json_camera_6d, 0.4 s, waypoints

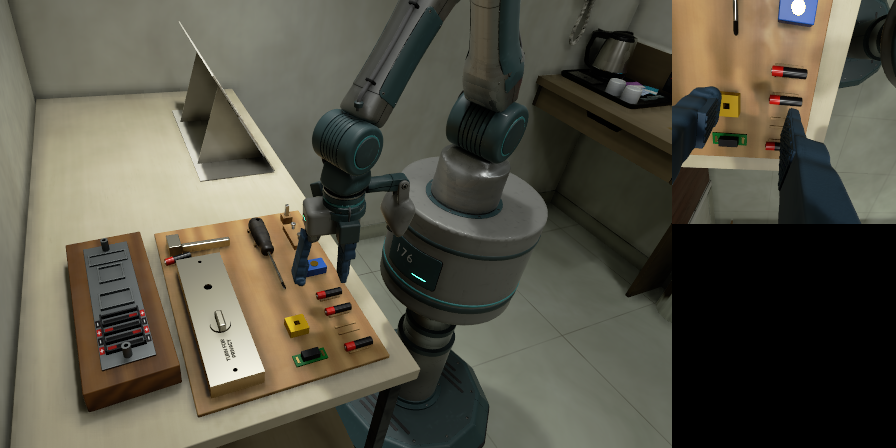R 4 82 823, -5 79 61, 97 -11 22, 59. Base. Camera 658, 11 -80 -59
{"arm": {"position": [0.004, 0.082, 0.823], "rotation": [-0.243, -0.603, 0.759, 0.969, -0.114, 0.220], "gripper": 0.059}, "base": [0.000, 0.000, 0.000]}

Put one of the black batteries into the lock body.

{"arm": {"position": [0.029, 0.115, 0.868], "rotation": [-0.408, -0.583, 0.702, 0.913, -0.246, 0.327], "gripper": 0.059}, "base": [0.000, 0.000, 0.000]}
